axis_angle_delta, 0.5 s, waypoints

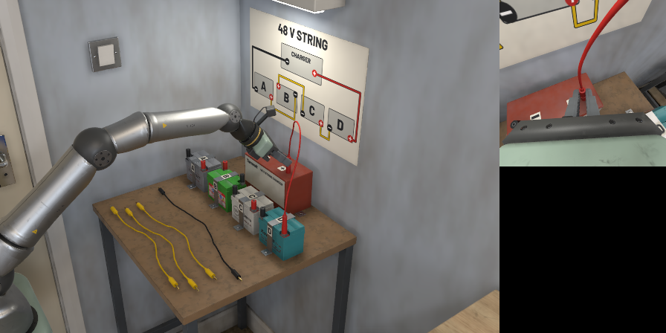R 844 -69 967, 70 -24 -68, -32 -95 0, 11. Camera -4 -1161 1722, 48 73 -49, 83 -56 -1

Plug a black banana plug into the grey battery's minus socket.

position: -0.8 0.3 0.5; rotation: 0.60 0.30 -0.74 1.0; gripper: 2.4
